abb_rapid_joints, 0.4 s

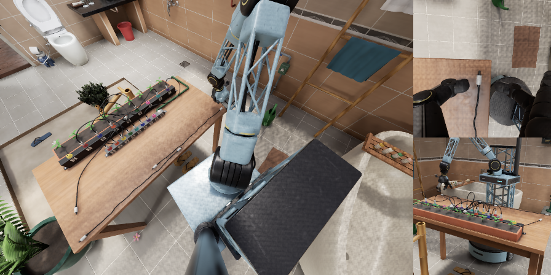R joints 52 36 21 123 -58 30 -173, 491 -370 53, -4 -24 -97, -98 -17 9, 49, tips 0 -37 158, 30 125 157, 0 35 160, -30 125 157. Torso joints 497. Base. Camera -8 163 830, 39 -30 -87, -61 -79 0
MoveAbsJ [51.9,35.7,20.8,122.8,-57.8,29.7,-173.0], vmax, fine, tool0;
g_MoveTo 48.8;
Set_thumb [0.0,-37.3,157.9];
Set_index [30.3,125.1,156.6];
Set_middle [0.0,34.8,159.9];
Set_ring [-30.3,124.6,156.6];
Set_torso [496.7];
Set_base [0.0,0.0,0.0];

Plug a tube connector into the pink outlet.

MoveAbsJ [52.0,38.7,21.7,122.6,-63.1,29.8,-166.2], vmax, fine, tool0;
g_MoveTo 30.1;
Set_thumb [0.0,-26.7,157.7];
Set_index [30.3,125.1,156.7];
Set_middle [0.0,23.8,159.9];
Set_ring [-30.3,124.7,156.5];
